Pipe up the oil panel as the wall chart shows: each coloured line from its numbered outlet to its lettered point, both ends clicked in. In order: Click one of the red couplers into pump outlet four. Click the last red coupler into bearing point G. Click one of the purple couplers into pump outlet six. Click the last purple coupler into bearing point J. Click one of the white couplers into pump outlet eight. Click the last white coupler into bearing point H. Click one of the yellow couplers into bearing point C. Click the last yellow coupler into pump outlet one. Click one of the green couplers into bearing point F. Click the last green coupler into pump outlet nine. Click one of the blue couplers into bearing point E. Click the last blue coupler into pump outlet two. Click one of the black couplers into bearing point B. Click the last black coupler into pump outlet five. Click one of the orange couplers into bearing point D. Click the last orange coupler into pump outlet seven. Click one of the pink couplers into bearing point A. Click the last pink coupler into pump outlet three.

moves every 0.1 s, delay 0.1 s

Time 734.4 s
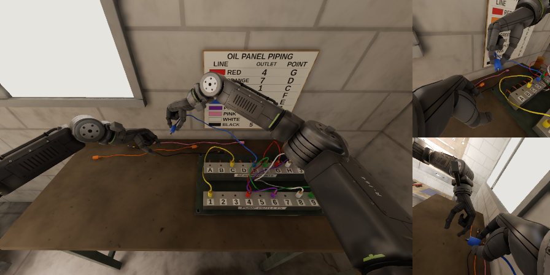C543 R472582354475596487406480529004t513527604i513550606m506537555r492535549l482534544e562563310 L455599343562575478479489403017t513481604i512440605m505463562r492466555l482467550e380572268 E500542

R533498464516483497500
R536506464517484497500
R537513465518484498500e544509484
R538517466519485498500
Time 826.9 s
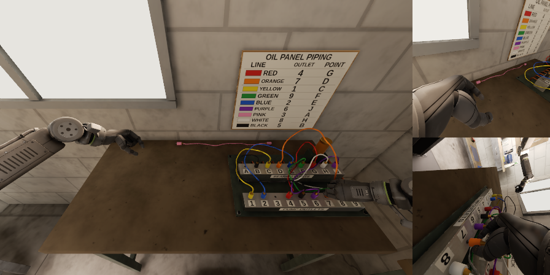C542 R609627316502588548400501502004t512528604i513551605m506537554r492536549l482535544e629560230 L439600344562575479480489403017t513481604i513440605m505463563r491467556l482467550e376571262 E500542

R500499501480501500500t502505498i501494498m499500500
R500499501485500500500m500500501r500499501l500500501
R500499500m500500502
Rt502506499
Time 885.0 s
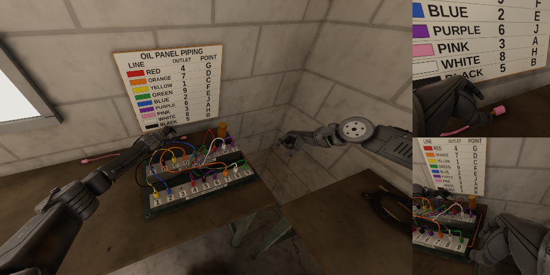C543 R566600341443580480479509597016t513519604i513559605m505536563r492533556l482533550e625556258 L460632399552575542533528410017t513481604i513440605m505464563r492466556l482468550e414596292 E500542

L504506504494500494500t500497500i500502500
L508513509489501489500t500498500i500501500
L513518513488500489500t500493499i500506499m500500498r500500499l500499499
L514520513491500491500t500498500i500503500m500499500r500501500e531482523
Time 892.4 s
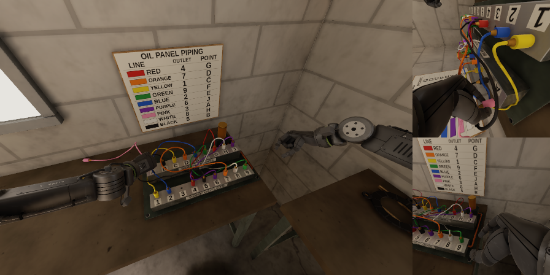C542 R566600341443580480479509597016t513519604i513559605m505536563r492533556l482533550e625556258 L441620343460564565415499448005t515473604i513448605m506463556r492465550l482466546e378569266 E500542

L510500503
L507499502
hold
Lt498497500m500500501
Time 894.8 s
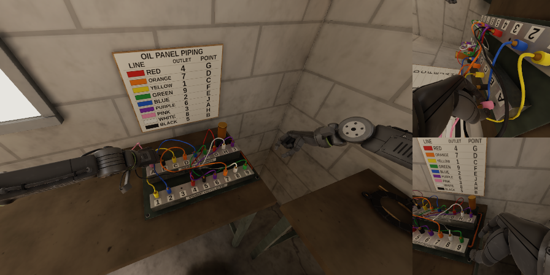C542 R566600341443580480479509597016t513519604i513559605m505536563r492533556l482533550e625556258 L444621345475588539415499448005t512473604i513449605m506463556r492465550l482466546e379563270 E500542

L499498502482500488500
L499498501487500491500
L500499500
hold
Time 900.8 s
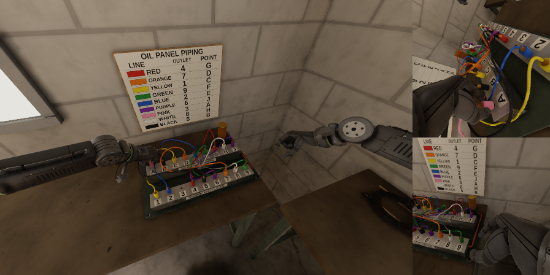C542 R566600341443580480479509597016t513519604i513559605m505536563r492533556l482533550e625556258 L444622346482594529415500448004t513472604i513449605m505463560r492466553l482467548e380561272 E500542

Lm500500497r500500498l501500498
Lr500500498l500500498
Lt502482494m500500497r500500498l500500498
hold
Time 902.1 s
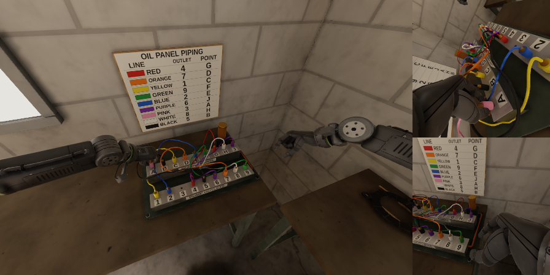C542 R566600341443580480479509597016t513519604i513559605m505536563r492533556l482533550e625556258 L444622346482594529415500448003t511472604i513449605m505463553r492466548l482466543e380561272 E500542

L499499500
hold
hold
hold
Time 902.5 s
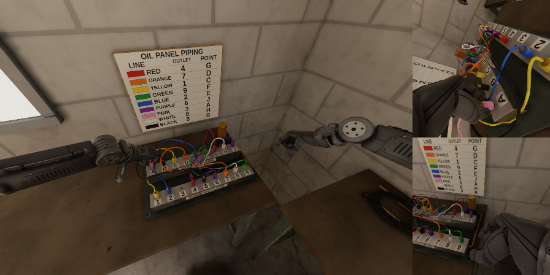C542 R566600341443580480479509597016t513519604i513559605m505536563r492533556l482533550e625556258 L444622346482594529415500448004t512472604i513449606m505462552r492465547l482465543e380561272 E500542

L500500499500500501500t503480492i503521491r500499499
L500500498t504478491i504522490
L501501498i503523490
L500502498t503478491
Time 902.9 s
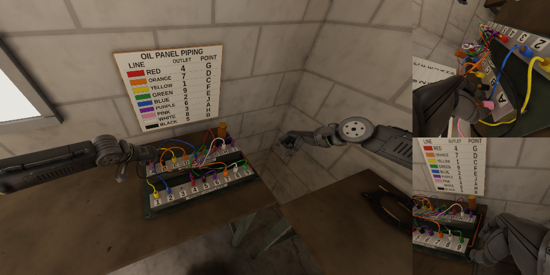C542 R566600341443580480479509597016t513519604i513559605m505536563r492533556l482533550e625556258 L444622346482594529415499448004t511472604i514449606m505462552r492464547l482465542e380561272 E500542

L499503498
L499505498
L498506498
L498507498
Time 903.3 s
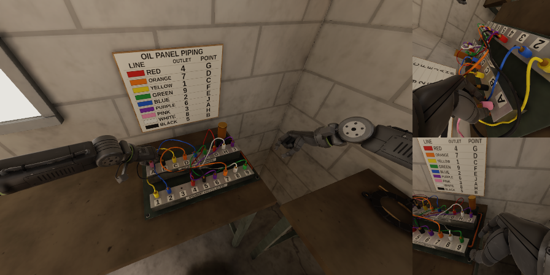C542 R566600341443580480479509597016t513519604i513559605m505536563r492533556l482533550e625556259 L444622346481594529415499448003t510471604i513449606m505462552r492464547l482465542e380562272 E500542

L497506498
L497506498
hold
hold
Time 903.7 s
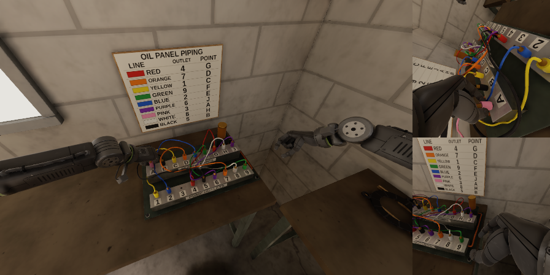C542 R566600341443580480479509597016t513519604i513559605m505536563r492533556l482533550e625556259 L444622346482594529415499448003t509471604i513449606m505462552r492464547l482465542e379562272 E500542

L498507497t506474489i505527487
L498508496t507473488i506528486
L497508495
L497508496
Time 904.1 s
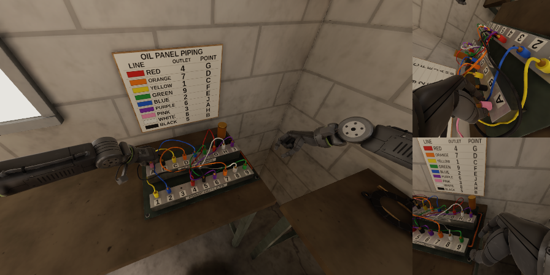C542 R566600341443580480479509597016t513519604i513559605m505536563r492533556l482533550e625556259 L444623345482594530414500448003t508470604i513449606m505462552r492464547l482465542e379562272 E500542

hold
hold
hold
L496509498
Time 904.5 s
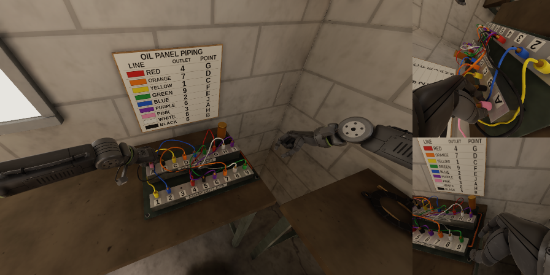C542 R566600341443580480479509597016t513519604i513559605m505536563r492533556l482533550e625556259 L444623345482594530414500448003t508470604i513449606m505462552r492464546l482465542e379562272 E500542

L495511498t509466482i508535479
L494513498t509465480i508537477
L494514498t510465480
Li508537476
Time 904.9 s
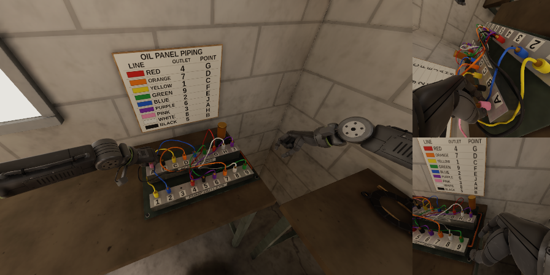C542 R566600342443580480479508597016t513519604i513559605m505536563r492533556l482533550e625556259 L444624345482594530414500448001t506469603i513448606m505462552r492464546l482465542e379562272 E500542

L494510498
hold
hold
hold
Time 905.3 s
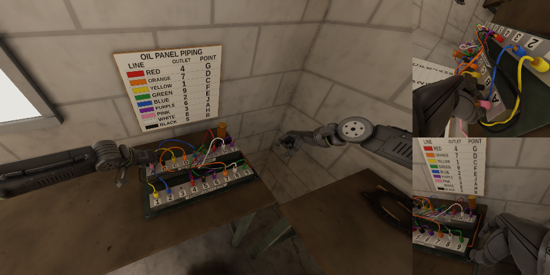C542 R565600342443580480479509597016t513519604i513559605m505536563r492533556l482533550e624556259 L443625345482594530414500448000t506467602i513447606m505462552r492464546l482465542e379563271 E500542

hold
L496504499
L497500500
L498497500
L499496500
L499496499
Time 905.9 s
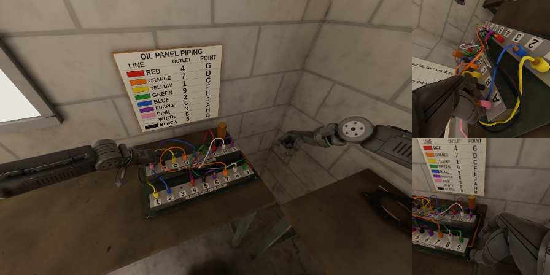C542 R566600341443580480479509597016t513519604i513559605m505536563r492533556l482533550e625556259 L444624344482594529414499448001t507468603i514447606m505462552r492464546l482465542e379562271 E500542

hold
hold
R491499508503501501500
R482500519506501501500 L499495499t508477489i505530485m500501503r500501501l500500501
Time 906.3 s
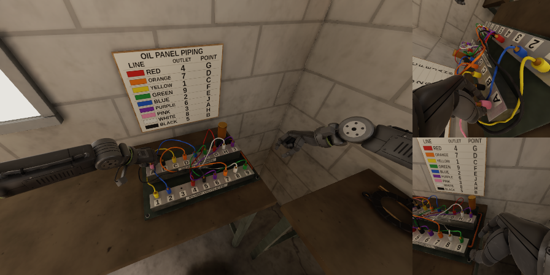C543 R566600341443580480479509597016t513519604i513559605m505536563r492533556l482533550e625556258 L444624344482594528414499448001t508468603i514447606m505462552r492464546l482465542e379562271 E500542

R471501533507502500500 L499486498499499500500t506496498i501511496m500501505r500501503l500501502
R463502542507502499500 L501474496498498500500t505511501i499495499m500501508r500502507l501502505
R457501548507502500500 L504457494496496499500t503512501i499493499m500500504r500501505l501502506
R455500552507502501500e468500554 L506448493494493497500t500512501i499492500
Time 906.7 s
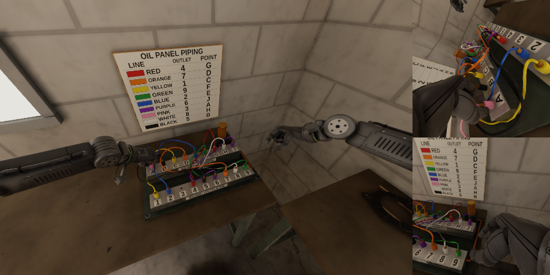C543 R556600353442581487480502598016t513519604i513559605m505536563r492533556l482533550e620556271 L444619343481594527415498447006t513473603i513446605m505463559r492466551l482467546e379560270 E500542

R454499554508502503500e465502552 L509445496488488495500t500506501m500500502r500500502
R454499555510501506500e461509548 L511450499483482492500i500499500l500500501e509480515
R455499555512500509500 L512466502480478489500r500500502l500500501e512486520
R456498555513498512500 L512481505479475487500t500499500m500500502e513489520
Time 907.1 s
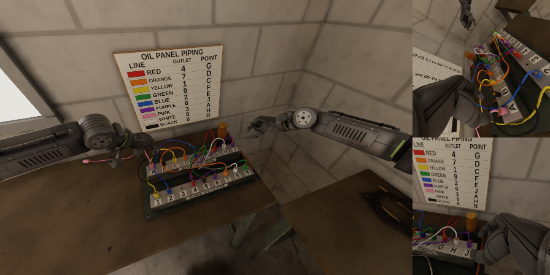C542 R541600371439579495481492598016t513519604i513559605m505536563r492533556l482533550e608559288 L447602342485598511424495435018t513482605i513440605m505463561r492466554l482468549e381554274 E500542

R458502552514497513500 L511494506479474485500
R461507547513497514500 L510499507479473482500
R470516536512498512500 L510497506481474479500
R480522523509499510500 L510495503484476476500
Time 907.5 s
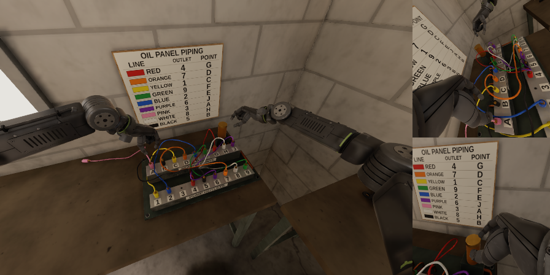C543 R527600389428570502479476595016t513519604i513559605m505536563r492533556l482533550e592572298 L451599343504599484445489417017t513481605i513440605m506464562r492466555l482468550e384553278 E500542

R490519511506500506500 L510493500487478473500
L510494497489479472500
L508502497491480473500
L504510497492483477500
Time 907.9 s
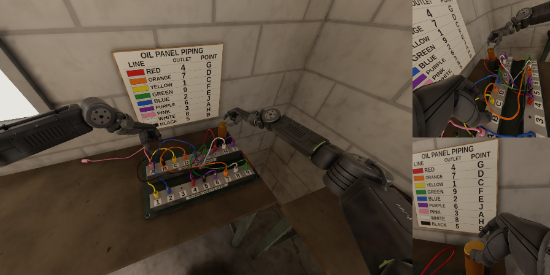C543 R523605393424565506480468593016t513519604i513559605m505536563r492533556l482533550e586579299 L456597343538589474465489407017t513481605i513440605m506464562r492466555l482468550e382556275 E500542

L502511498495488484500
hold
hold
hold
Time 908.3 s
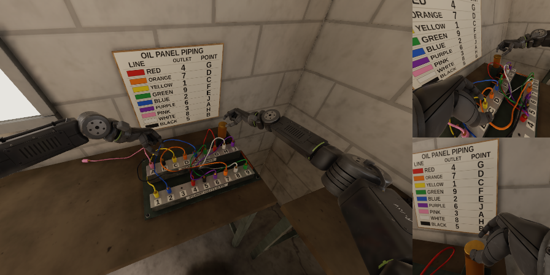C543 R523606393424564506481468593016t513519604i513559605m505536563r492533556l482533550e587579299 L457599343556579476475488404017t513481605i513440605m506463562r492466555l482468550e380559272 E500542

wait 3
R501499499 L501499499
L502499498
R501499498
hold
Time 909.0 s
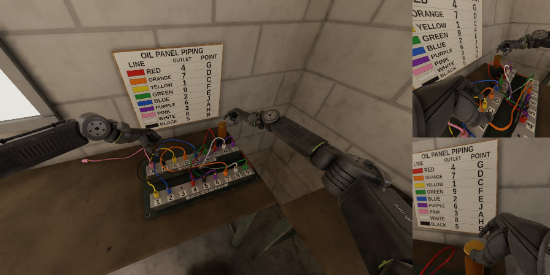C543 R523606393424564506481468593016t513519604i513559605m505536563r492533556l482533550e586579299 L458599343557579476475489404017t513481605i513440605m506463562r492466555l482468550e380559272 E500542

hold
hold
hold
B500505502
B499513507
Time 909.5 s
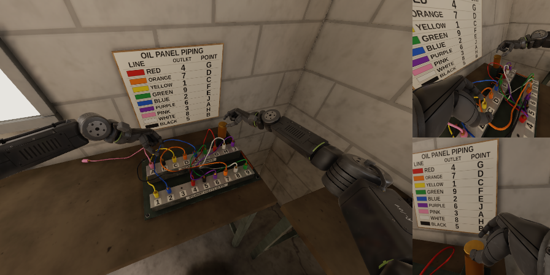C543 R523606393424564506481468593016t513519604i513559605m505536563r492533556l482533550e586579299 L458599343556579476475489404017t513481605i513440605m506463562r492466555l482468550e379559272 E500542

B498523512
Rt499500500 L495500499 B496532516
B496540521
B495547525
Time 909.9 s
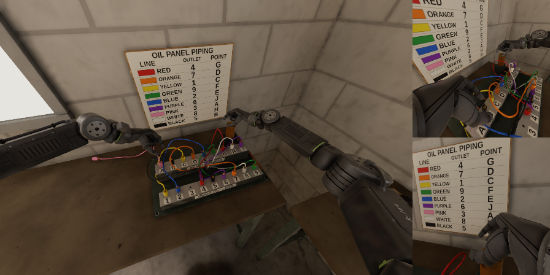C543 R523606393424564506481468593017t513519604i513559605m505536563r492533556l482533550e582579300 L457599343556579476475488404017t513481605i513440605m506463562r492466555l482468550e376559270 E500542

B494554528
B493559530
B493563532
B492565534
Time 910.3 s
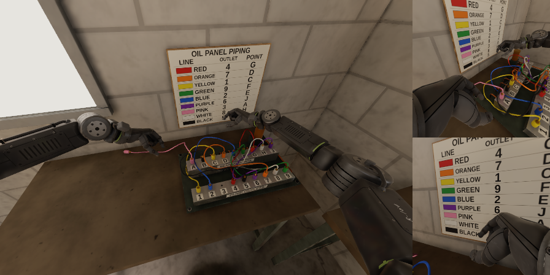C543 R523606393424564506481468593017t512519604i513559605m505536563r492533556l482533550e582579300 L457599343556579476475488404017t513481605i513440605m506463562r492466555l482468550e375559270 E500542

B492566535
B492566535
B493565534
B493562532
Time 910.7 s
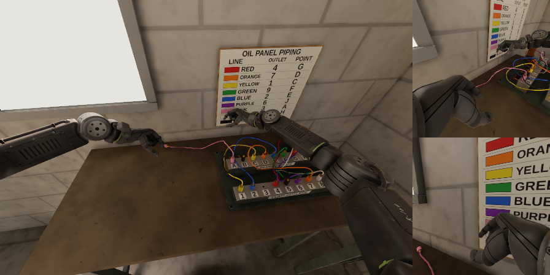C543 R524606393424565506481468593017t512519604i513559605m505536563r492533556l482533550e582579300 L458599343557579476475489404017t513481605i513440605m506463562r492466555l482468550e376559270 E500542

B494557530
B494552527
B495545523
B496538519
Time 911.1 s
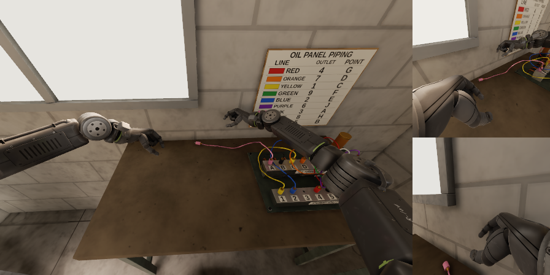C543 R524605393424565506480468593017t512519604i513559605m505536563r492533556l482533550e588579299 L458599343557579476475489404017t513481605i513440605m506463562r492466555l482468550e381559272 E500542

B497529516
B498520511
B499511506
hold
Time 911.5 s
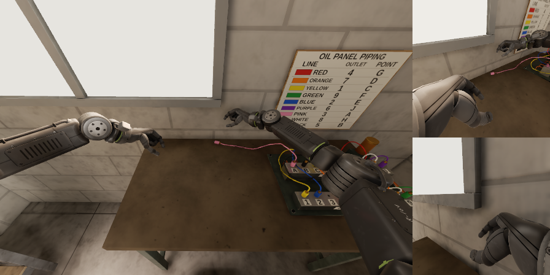C543 R524605393424565506481468593017t512519604i513559605m505536563r492533556l482533550e588579299 L458599343557579476475489404017t513481605i513440605m506463562r492466555l482468550e382559272 E500542

hold
hold
hold
hold
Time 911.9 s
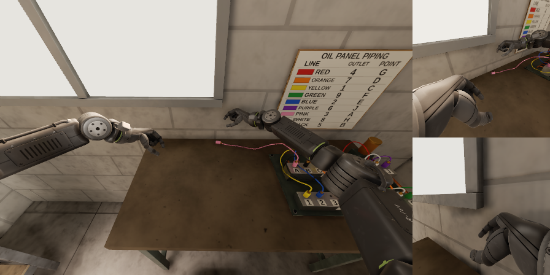C543 R523606393424564506481468593017t512519604i513559605m505536563r492533556l482533550e586579299 L458599343556579476475488404017t513481605i513440605m506464562r492466555l482468550e380559272 E500542

hold
hold
hold
R510503490501501491500
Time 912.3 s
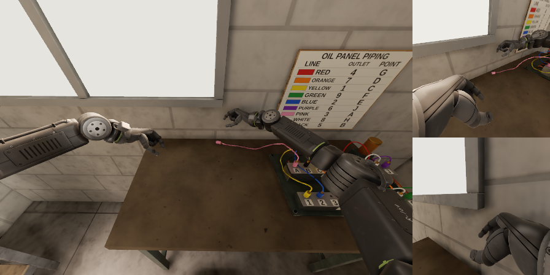C543 R524606393424565506481468593017t512519604i513559605m505536563r492533556l482533550e587579299 L458599343557579476475489404017t513481605i513440605m506464562r492466555l482468550e380559272 E500542

R518507481503502482500
R528511472506502473500
R533516467507502469500
R528523473502506474500
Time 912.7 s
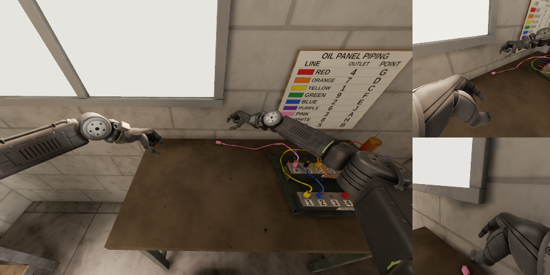C543 R528608389436576510477469592017t512519604i513559605m505536563r492533556l482533550e594573296 L458599343557579476475489404017t513481605i513440605m506463562r492466555l482468550e380559272 E500542

R520528481496512481500
R506529495490518493500
R493526508487522505500
R483525517486526515500
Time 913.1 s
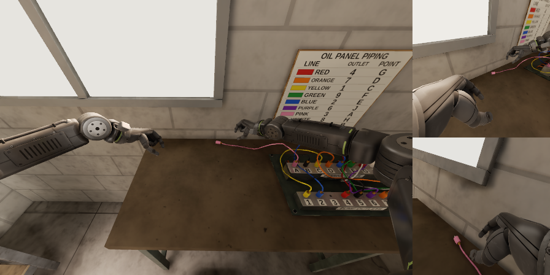C542 R536617383457589514480476595016t512519604i513559605m505536563r492533556l482533550e599558296 L458599343556579476475489404017t513481605i513440605m506463562r492466555l482468550e380559272 E500542

R478524521486527520500
R478524519488526519500
R480522515491523516500
R483519511494519511500
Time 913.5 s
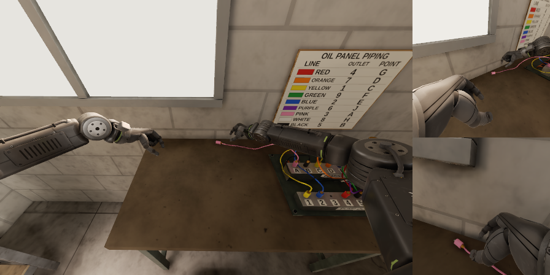C543 R529626390444582515515493599016t512519604i513559605m505536563r492533556l482533550e589570300 L458599343556579476475489404017t513481605i513440605m506463562r492466555l482468550e380559272 E500542

R487515507495514507500
R492510503
R496505501498504501500
hold
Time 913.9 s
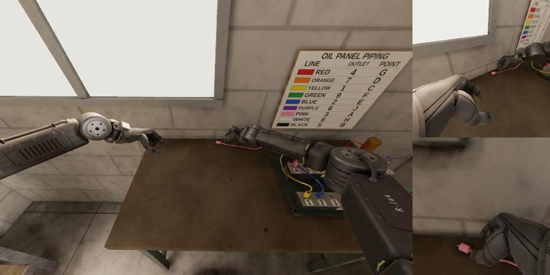C543 R525631392440578519530500595016t512519604i513559605m505536563r492533556l482533550e584576302 L458599343557579476475489404017t513481605i513440605m506463562r492466555l482468550e380559272 E500542

R500500499500501500500
hold
hold
hold
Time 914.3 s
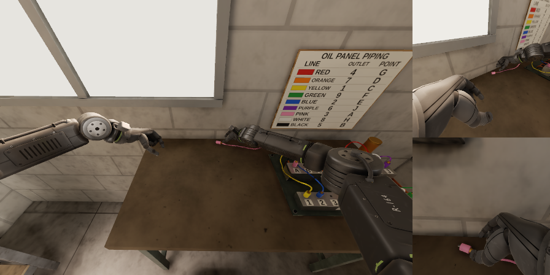C543 R524631393440578519531500595016t512519604i513559605m505536563r492533556l482533550e584576302 L458599343557579476475489404017t513481605i513440605m506463562r492466555l482468550e380559272 E500542

R494508501t500503500i499498500
R488516503501500500500i500498500
R484522504t501507499i501493499m500500498r500501498l500501499
R486522504t500499500i500499500m500501500r500501500l501500500
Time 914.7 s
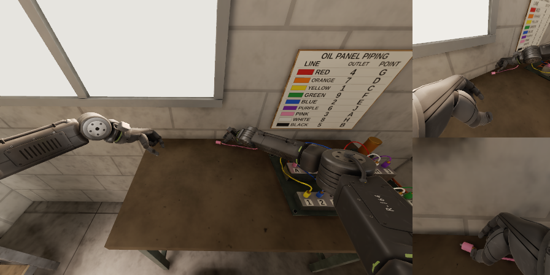C543 R521636394440578520531500595012t513522604i513557605m505536562r492534555l482533550e580579303 L458599343556579476475489404017t513481605i513440605m506463562r492466555l482468550e380559272 E500542

R490519503t500503500i500497500m500501500
R493515501t500499501i499501501m500500501r500500501l500500501
Rt500502500i500497500
Rt500499500i500501500
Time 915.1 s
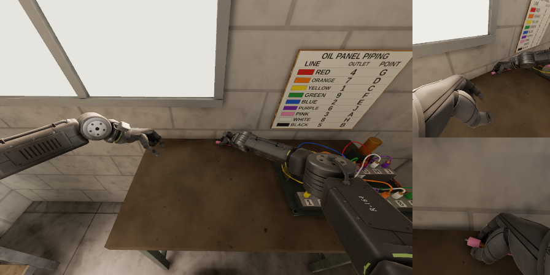C543 R518641395440578520531500595010t514523604i513555605m505537562r492534556l482533550e575582303 L458599343557579476475489404017t513481605i513440605m506463562r492466555l482468550e380559272 E500542

hold
R500503499i499501500
Rt498498501
hold
Rt499503500i500496500
Rt499504500
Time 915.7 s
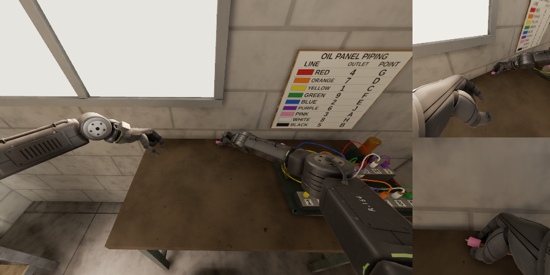C542 R518641396440578520531499595010t514523604i513555605m505537562r492534556l482533550e574582304 L458599344557579476475489404017t513481605i513440605m506463562r492466555l482468550e380559273 E500542

Rt499505500i500495500
Ri500495500
Rt498505500i500494500
Rt499501499i500497499
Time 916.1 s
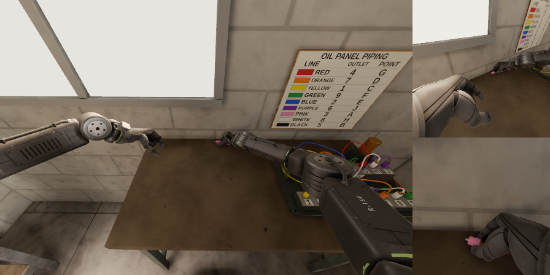C542 R519641396440578520531499595006t514526605i513553606m505537562r492534556l482533550e574582304 L458599344557579476475489404017t513481605i513440605m506463562r492466555l482468550e380559273 E500542

Rt499506498i501493497m500500499r500500499l500500499
Rt499510497i501488496m500500497r500500497l501500498
Rt500512496i502487495
Rm500500497l501500498
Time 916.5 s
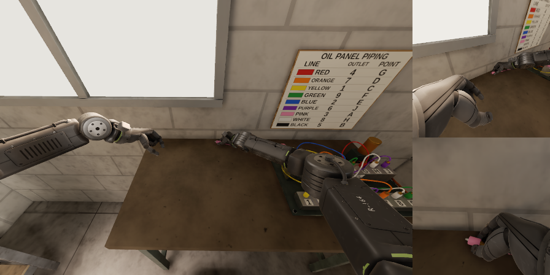C542 R519641396440578520531499595004t514527604i513552605m505537561r492534554l482533549e574582304 L458599344557579476475489404017t513481605i513440605m506463562r492466555l482468550e380559273 E500542

Ri502488496m500500497r500500498l500500498
Rr500500498
Rm500500497r500500498l500500498
hold
Ri501488496m500500498r500500498l501501498
Rm500500498r500500498
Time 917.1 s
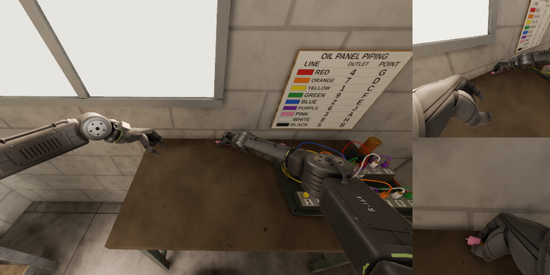C542 R518641396440578520531499595003t515528604i514551605m505537555r492534550l483534545e574582304 L458599344557579476475489404017t513481605i513440605m506463562r492466555l482468550e380559273 E500542

R500500498
R500488495499496499500t499510497i501489497m500501498r500501498l500500498e506486503
R501474491498492498500i501490497e514474504
R502457484497487496500t500508498i501491498l499501499e522461504
R502447477495484495500i501491497r499501499
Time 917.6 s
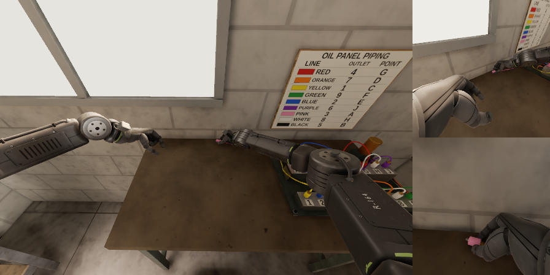C543 R518634393441579515525500597004t513528604i513551606m505538553r492535548l482534543e578576304 L458599343557579476475488404017t513481605i513440605m506463562r492466555l482468550e380559272 E500542

R501444470494481495500t501509498i501490497
R499445465493480495500r500501499
R498448462493479494500t501510497i501491497
R497449461494478494500
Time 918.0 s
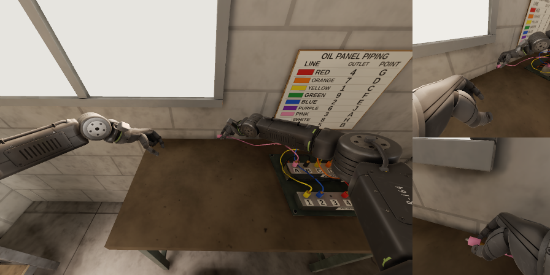C543 R518617383445583497504506600004t513527605i513551605m505538553r492536547l481535543e587563302 L458599343557579476475489404017t513481605i513440605m506463562r492466555l482468550e380559272 E500542

R498451460495477493500e519474492
R499452459498477492500e517473490
R500453459500478492500
R501454460503478492500
